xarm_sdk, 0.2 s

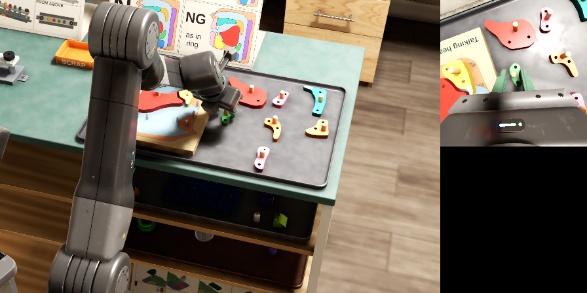R 664 149 36, 51 6 -86, 13 -99 1, 30. Base. Camera -416 -621 1168, 59 43 -69, 60 -80 2
arm.set_servo_cartesian([664.4, 148.6, 36.3, 179.6, -31.2, 7.6])
arm.set_gripper_position(228)
base.move(0.0, 0.0, 0.0)

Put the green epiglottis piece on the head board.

arm.set_servo_cartesian([664.5, 148.5, 36.6, 179.5, -31.1, 8.1])
arm.set_gripper_position(0)
base.move(-0.1, 0.0, 0.0)
